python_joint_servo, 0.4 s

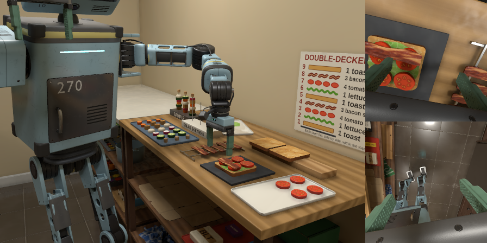R joints -11 141 48 102 -41 92 -135, 359 -240 467, 0 0 -100, 0 -100 0, 110. L joints 100 48 -109 92 89 -71 -64, 487 297 74, 1 0 -100, -95 32 -1, 110. Torso joints 508. Base. Camera 1132 -589 457, -66 71 -25, 73 68 0
right.servo_j([-0.187, 2.468, 0.844, 1.787, -0.711, 1.609, -2.360])
right.gripper.move(0.110)
left.servo_j([1.745, 0.835, -1.900, 1.611, 1.553, -1.234, -1.112])
left.gripper.move(0.110)
torso.move(0.508)
base.move(0.000, 0.000, 0.000)

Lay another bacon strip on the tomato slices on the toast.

right.servo_j([-0.190, 2.469, 0.843, 1.787, -0.711, 1.608, -2.360])
left.servo_j([1.759, 1.095, -1.954, 1.953, 1.438, -1.229, -1.027])
